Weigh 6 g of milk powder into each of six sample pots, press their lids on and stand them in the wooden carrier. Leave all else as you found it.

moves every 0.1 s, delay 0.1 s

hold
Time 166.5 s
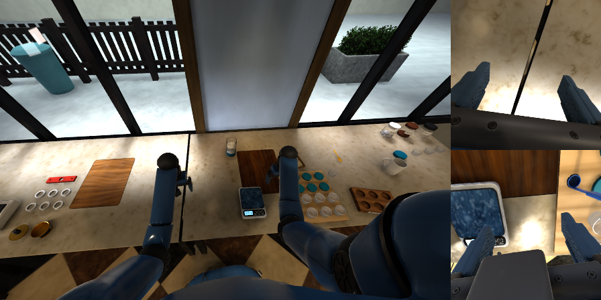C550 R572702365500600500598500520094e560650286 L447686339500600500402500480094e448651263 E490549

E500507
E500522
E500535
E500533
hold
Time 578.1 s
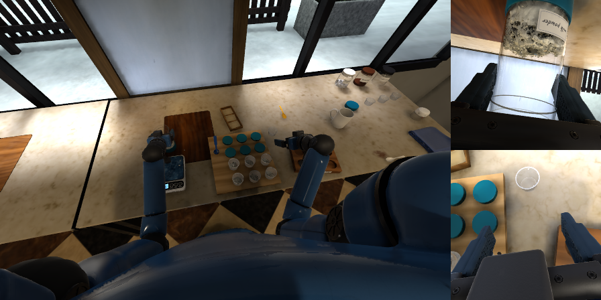C558 R574662366481574564596500528094e558654262 L424665376483550585402500480076e446653249 E490557

L497487505
L490488518
L482493532
L477497541
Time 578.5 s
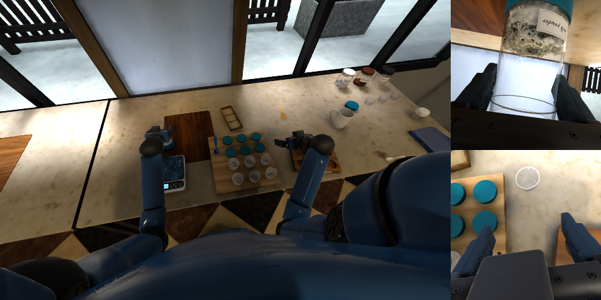C558 R574662366481574564596500528094e558654262 L420661381483550585402500480076e445652253 E490557

L475498544
L475499545
L475498545
L475498544
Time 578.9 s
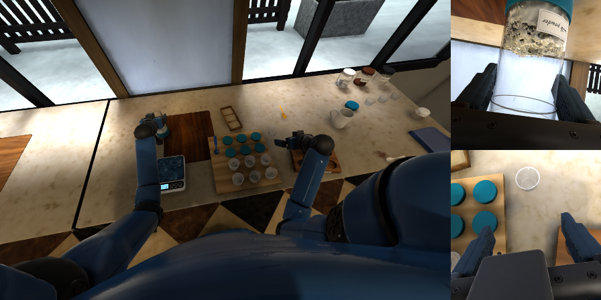C558 R574662366481574564596500528094e559654261 L409661401483550585402500480076e439644271 E490557

L475498544
L477499541
L480499537
L483501530
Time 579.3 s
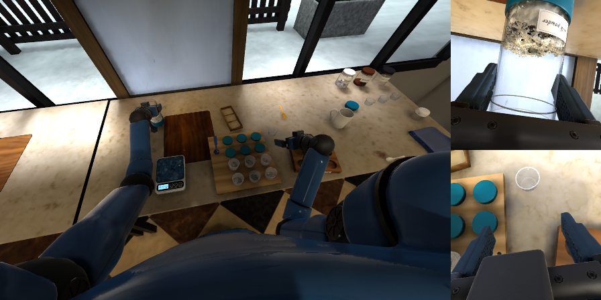C558 R574662366481574564596500528094e559654261 L400661417483550585402500480076e432629291 E490557

L487505522
L493508512
L497507504
L500505500
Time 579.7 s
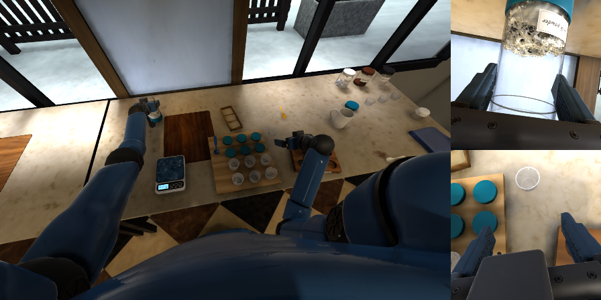C558 R574662366481574564596500528094e559654261 L393664428483550585402500480076e426612304 E490557

L500502499
hold
hold
hold
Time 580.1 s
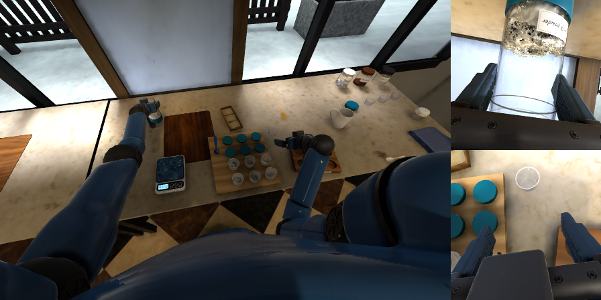C558 R574662366481574564596500528094e558654262 L393665428483550585402500480076e426610305 E490557

hold
L501500500500500500518
hold
hold
hold
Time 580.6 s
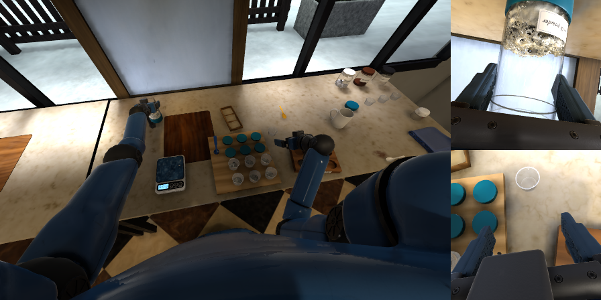C558 R574662366481574564596500528094e558654262 L393665428483550585402500480077e426610305 E490557

hold
hold
L500499496
L501498490
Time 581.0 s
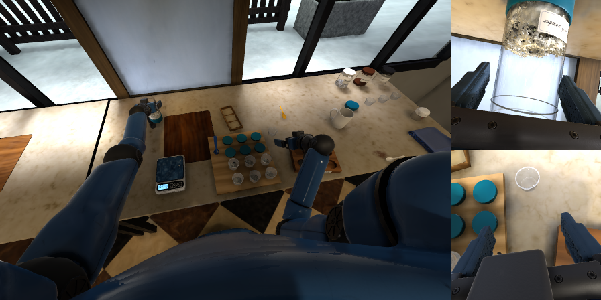C558 R574662366481574564596500528094e558654262 L393665428483550585402500480094e426610305 E490557

L503498482
L505496474
L506495469
L505492464
